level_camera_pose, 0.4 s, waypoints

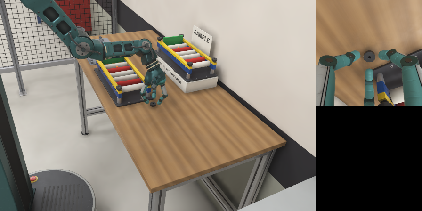R 29 723 1081, 0 100 0, -84 0 54, 43, tips 0 -30 153, 26 15 152, -25 15 153. Base. Camera 756, 4 57 82, 100 -7 0
R507681520500600500416500554043t500500500i500500500m500500500 B500500500

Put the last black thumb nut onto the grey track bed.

R507686520500600500416500554026t500511500i493497500m508495500 B500500499
